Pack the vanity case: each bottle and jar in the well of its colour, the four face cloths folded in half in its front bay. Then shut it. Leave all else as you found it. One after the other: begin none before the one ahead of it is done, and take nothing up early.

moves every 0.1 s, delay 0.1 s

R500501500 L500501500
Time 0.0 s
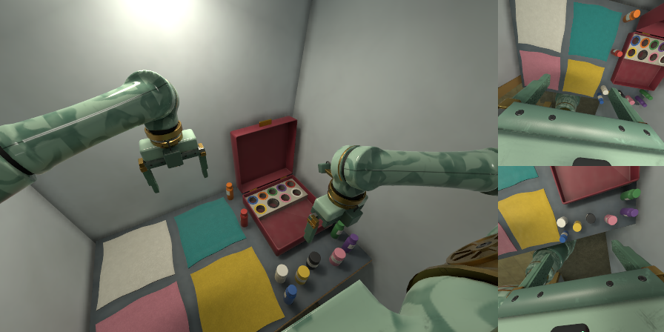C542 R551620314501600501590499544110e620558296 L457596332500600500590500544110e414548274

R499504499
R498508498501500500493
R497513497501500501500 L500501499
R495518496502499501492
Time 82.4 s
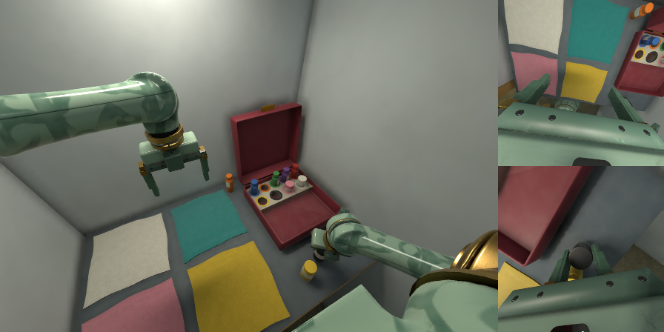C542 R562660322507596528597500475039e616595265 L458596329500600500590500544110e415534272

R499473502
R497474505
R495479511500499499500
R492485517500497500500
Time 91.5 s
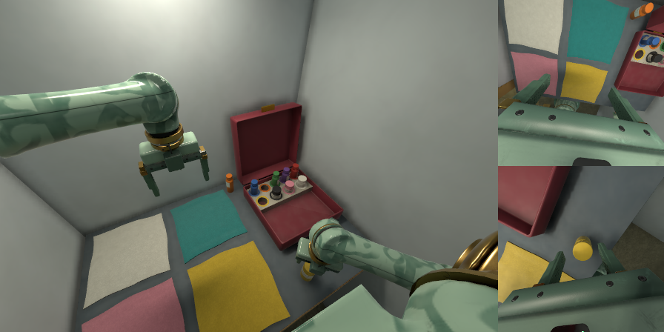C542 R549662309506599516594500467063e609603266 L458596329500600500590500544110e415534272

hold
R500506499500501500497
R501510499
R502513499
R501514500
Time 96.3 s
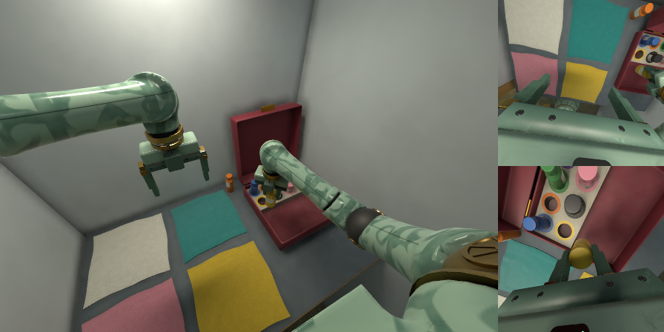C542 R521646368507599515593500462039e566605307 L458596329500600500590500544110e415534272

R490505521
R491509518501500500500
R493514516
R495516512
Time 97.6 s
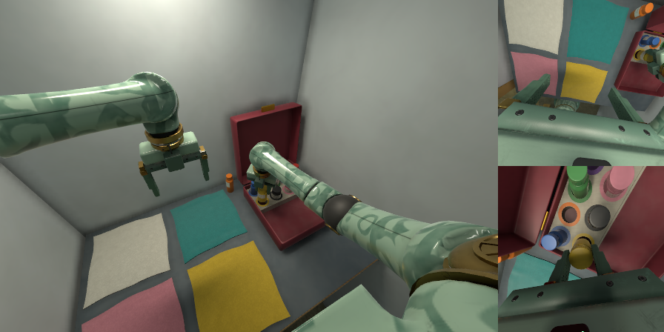C542 R515656379507598516592500462039e555602312 L458596329500600500590500544110e415534272

R501506499
R501507499
R501506499
R501506499
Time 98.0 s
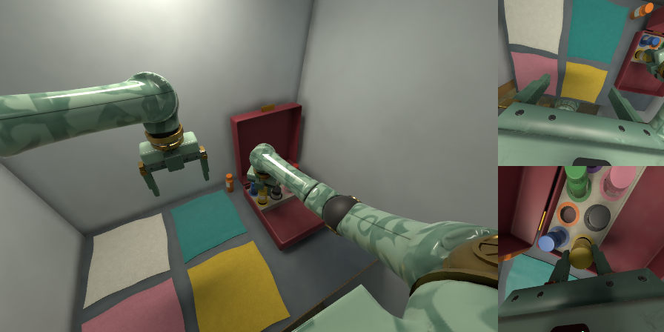C542 R516659378507598516592500462039e555602311 L458596329500600500590500544110e415534272

R500506499
R500506499
R500506500
R500508500
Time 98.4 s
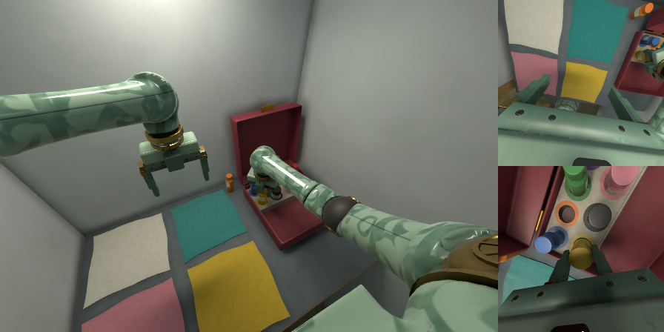C542 R516661378507598516592500462039e555602311 L458596329500600500590500544110e415534272

R500509500
R500510499
R500511499
R500511500
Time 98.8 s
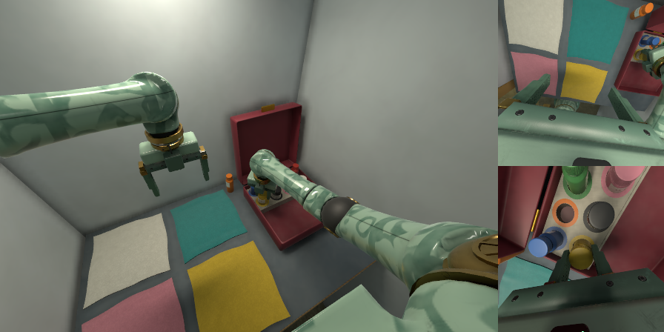C542 R516665378507598516592500462039e554603311 L458596329500600500590500544110e415534272

R500509500
R500505500
hold
hold
R500501499500500500512
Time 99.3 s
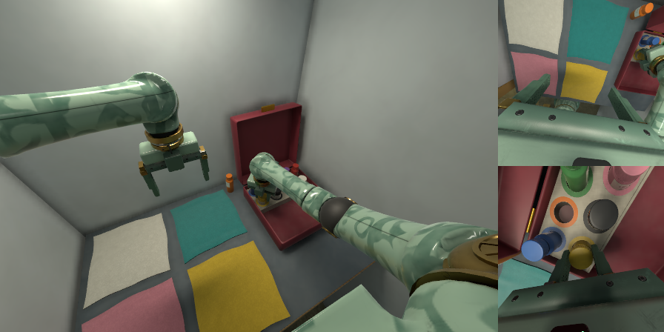C542 R516667379507598516592500462039e553603311 L458596329500600500590500544110e415534272

R500500499
R500497499
R500493499
R499488498
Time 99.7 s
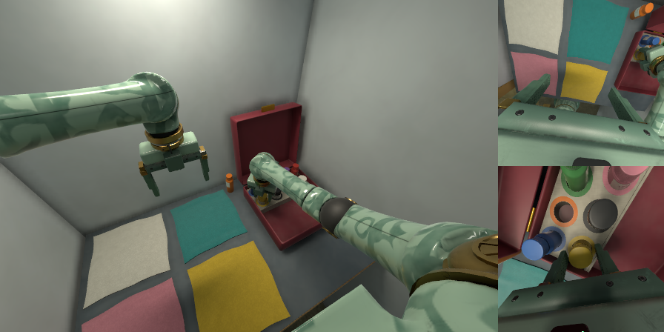C542 R516666378507598516592500462051e554603311 L458596329500600500590500544110e415534272

R499484497
R498482496
R497482496
R495484496502499499500
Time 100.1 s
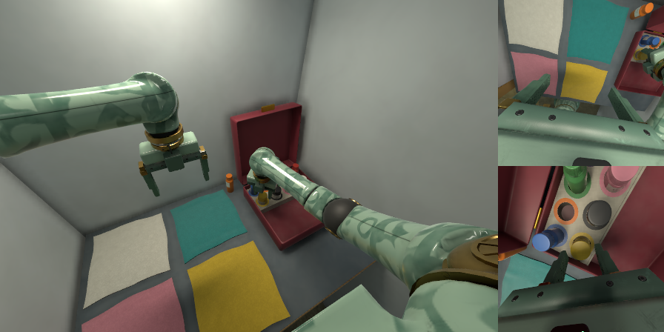C542 R515658377506598517592500462051e556603310 L458596329500600500590500544110e415534272

R494486496505499497496
R493486496508498496500
R492486495509498497496
R493488495508498497500
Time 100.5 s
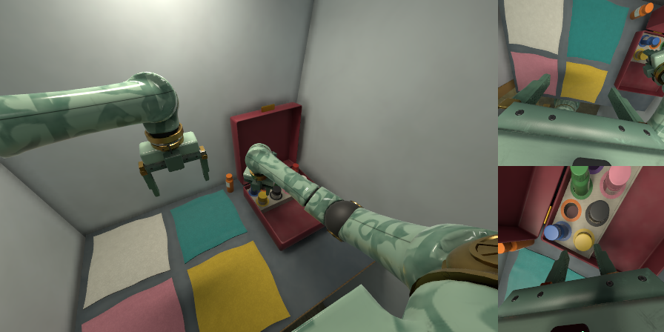C542 R512651375510596527593500464045e557605308 L458596329500600500590500544110e415534272

R494490496507498497500e502501499
R495493498505499498500
R497496499503499499500
R498498499
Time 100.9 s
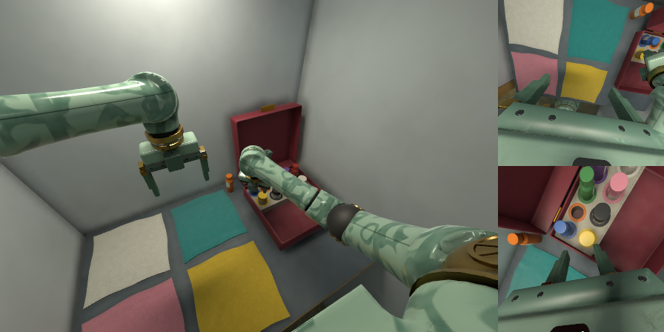C542 R510648374512593535594500466045e557606308 L458596329500600500590500544110e415534272

hold
hold
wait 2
L500500499
Re500505502 Le500500500
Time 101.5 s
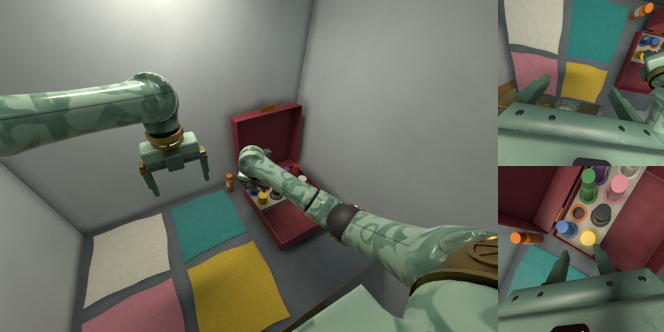C542 R509647374512593535594500467045e557606308 L458596329500600500590500544110e415534272

R500500499e500509502 Le500502500
Re499512503 Le500504500
Re498512503 L500499500e500504500
R500500500e498515504 Le500505500
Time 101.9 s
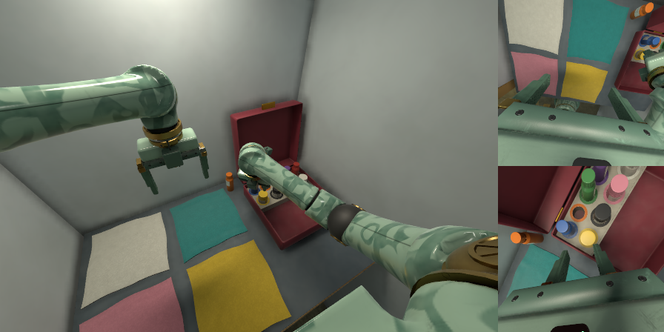C542 R510643373512593535594500467045e558606308 L458591328500600500590500544110e415532271

Re497516504 Le500505500
Re496518504 Le500506500
Re495519505 Le500507500
Re494520505 Le500508501
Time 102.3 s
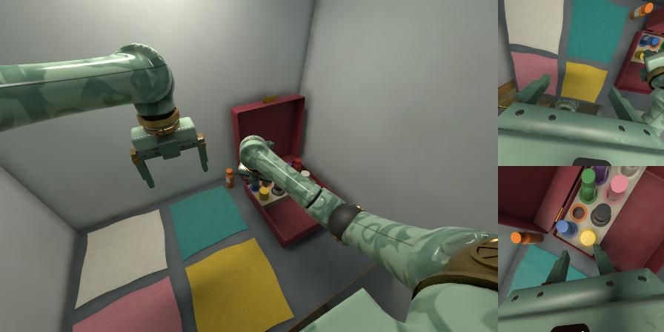C542 R511635371512593535594500467045e557606308 L459584326500600500590500544110e415527270

Re493520505 Le500507500
Re492520505 Le500507500
R501501500e491521505 Le500507501
Re490520505 Le501507501
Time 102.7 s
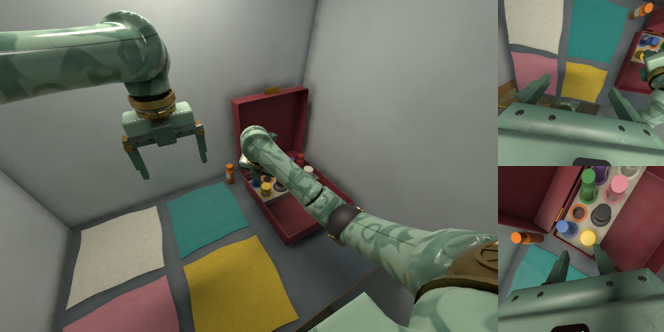C542 R512626369512593535594500467045e556606307 L460574324500600500590500544110e416522267

Re488519504 Le501507501
Re487518503 L500501499e501506501
Re498510509 L500502499e501505501
R500502500e512499517 Le501505501
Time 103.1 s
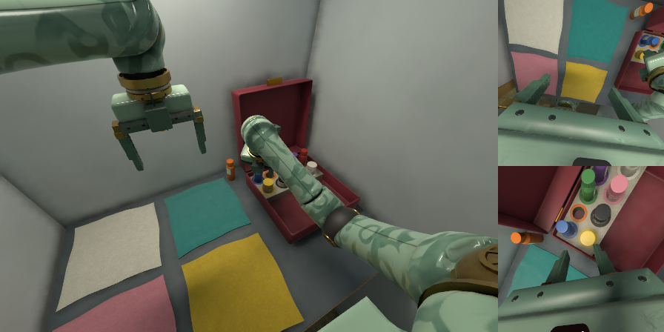C542 R513618366512593535594501467045e554606307 L462566321500600500590500544110e417517265

R501503500500500499500e517493517
Re513494513 L500502500
R500502500 L500502499
hold
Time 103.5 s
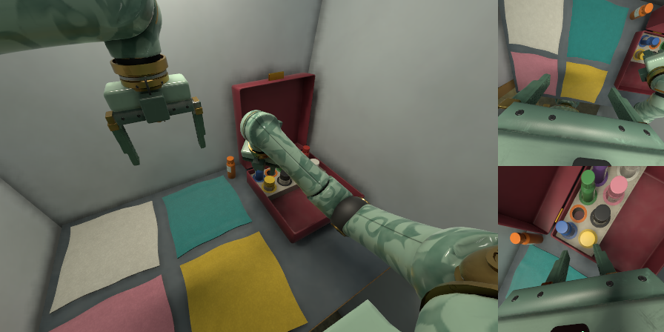C542 R514614365513593535594500467045e559600311 L462563320500600500590500544110e418515264

hold
hold
R496502501501500500500e499497503
R491502503502500499500e495497504
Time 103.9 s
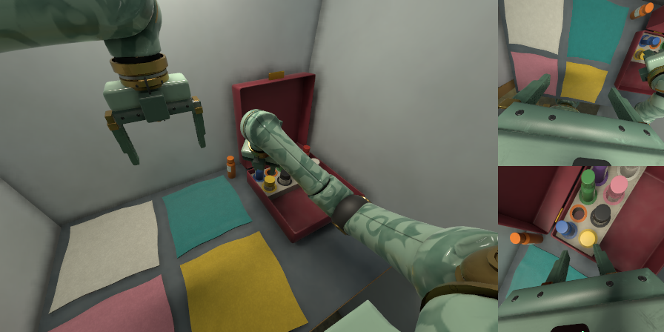C542 R514615365513593535594500467045e559600311 L462563320500600500590500544110e418515264

R485502507503500499500e489496505
R479502510505499499500e484496504
R473502512506498499500
R468503513507499498500
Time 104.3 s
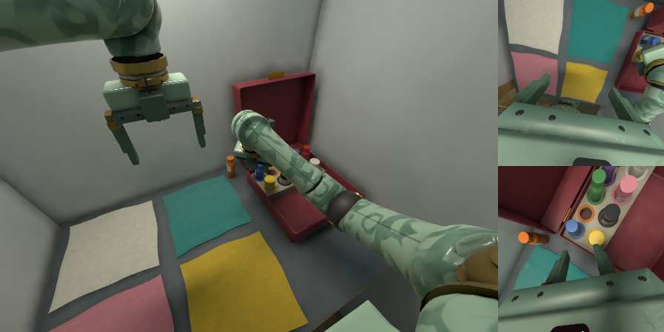C542 R506615369514590540595500467045e552598313 L462563320500600500590500544110e418514264

R465502515508499498500
R465502515508498498500
R468502515509498498500
R473503515509498498500
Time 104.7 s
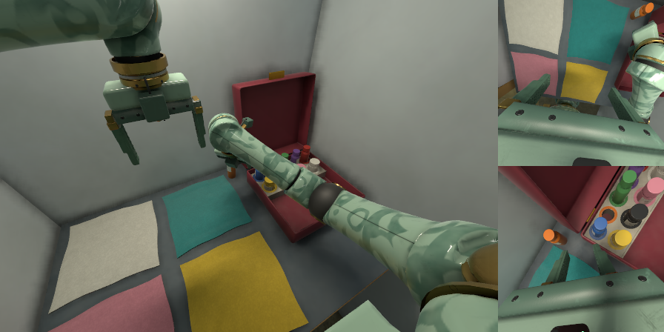C542 R492616375517585550595499469045e542592315 L462563320500600500590500544110e418515264

R479504516506498499500
R483505516
R488506517
R493506519
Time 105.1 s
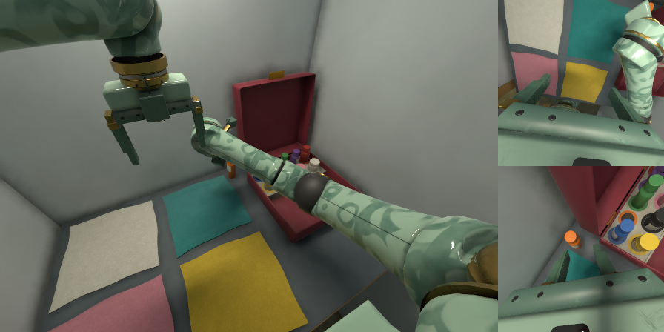C542 R483617382518581556595500470045e535587317 L462563320500600500590500544110e418515264

R497506520
R498507518
R499506514
R500504510
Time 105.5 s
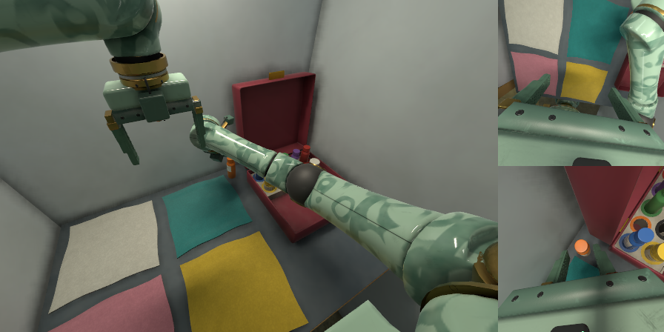C542 R482620390518581556595500470045e531582319 L462563320500600500590500544110e418515264

R500503505
R500501502
R500501501
hold
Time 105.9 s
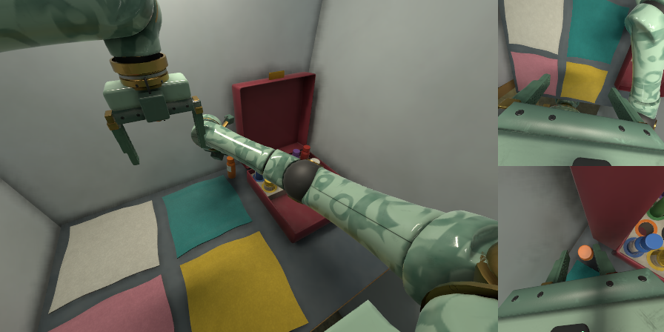C542 R482620393517581556596500470045e530581319 L462563320500600500590500544110e418515264

hold
hold
R502503501500500500497
R503506502
R504509503
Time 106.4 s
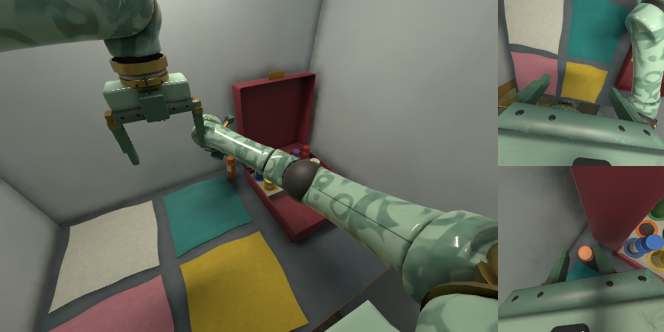C542 R482621393517581556596500470042e530581319 L462563320500600500590500544110e418515264

R505510503
R504511502
R502511501
R500510500
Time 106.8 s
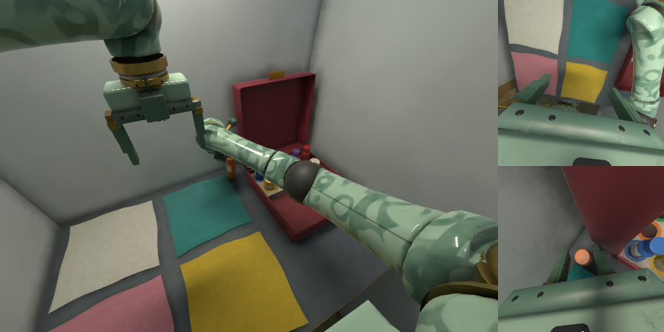C542 R484625394517581556596500470042e531582318 L462563320500600500590500544110e418515264

R499508500
R500505500
hold
hold
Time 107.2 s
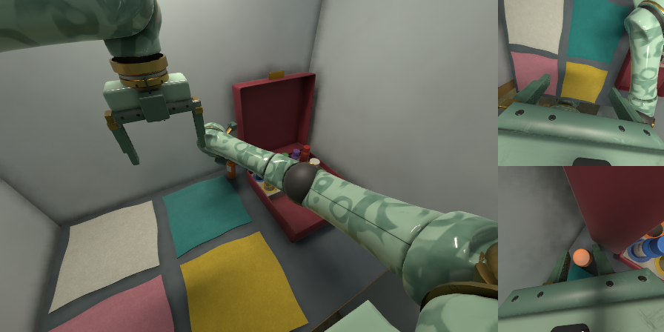C542 R484628395517581556596500470042e530582318 L462563320500600500590500544110e418515264

R500501499500500500495
hold
R500501499500500500495
R500500500
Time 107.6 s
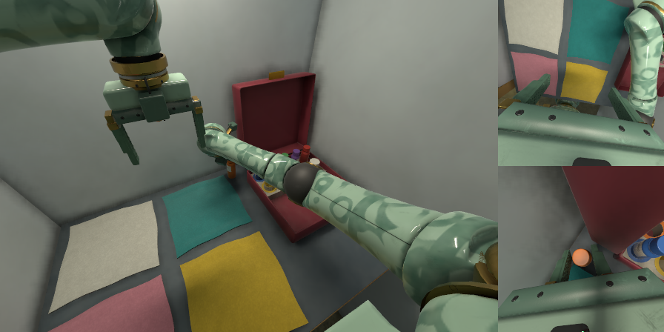C542 R484628394517581556596500471032e530583318 L462563320500600500590500544110e418515264

R500500500500500500495
hold
R500501499500500500495
hold
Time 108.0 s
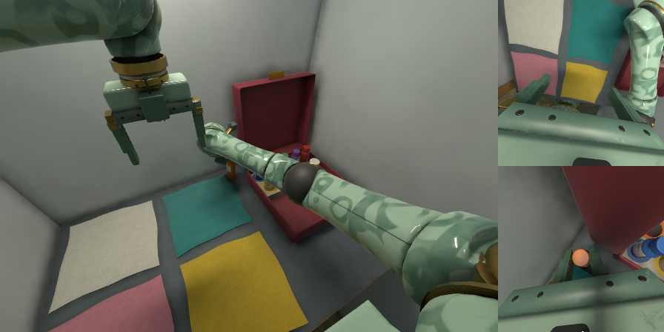C542 R484628395517581556596500470028e530582318 L462563320500600500590500544110e418515264

R500501500500500500495
hold
hold
R499497498 L500501500500500500460
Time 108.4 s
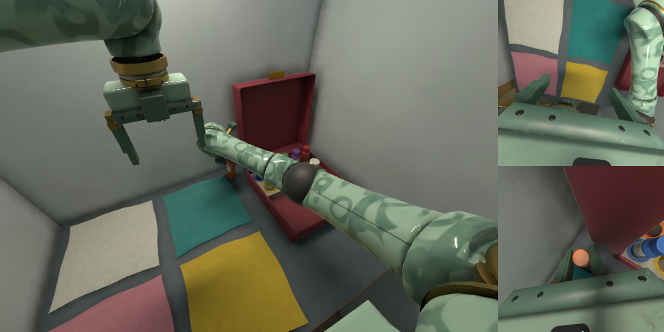C542 R484628395517581556596500470027e530582318 L462563320500600500590500544110e418515264

R499492496 L500501500500500500460
R500489493 L500500499500500500460
R501488490 L501500499500500500480
R502490489500497500500
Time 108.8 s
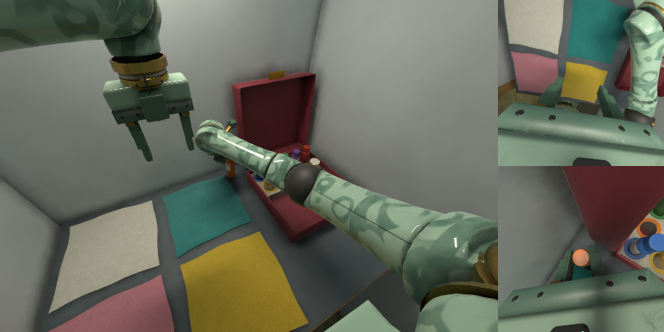C542 R483624392517581556596500471027e532584318 L462563320500600500590500544050e418515264

R504493488500493500500
R507493483500490500500e528511501 L500501499
R509491479500488500500e532511501
R510490478500488500500
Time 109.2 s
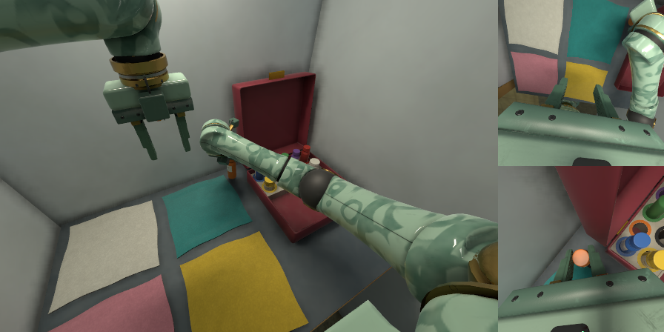C542 R486619385509581558599501485027e544589318 L462563320500600500590500544050e418515264

R511489479500488500500
R511489482500487499500
R511489484500486499500
R511488485500486500500
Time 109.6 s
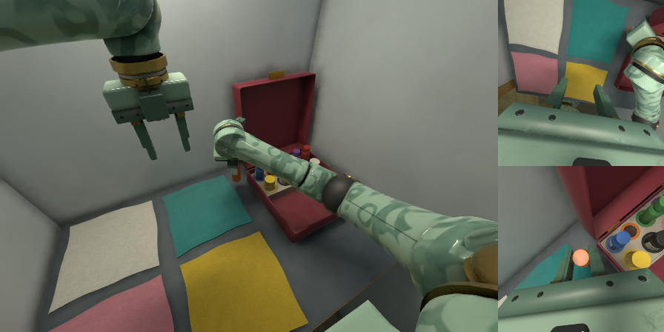C542 R490614377497581559600500504027e556592318 L462563320500600500590500544050e418515264

R512488486500486500500
R513487487499486500500
R516487489499486500500
R523487493500489500500
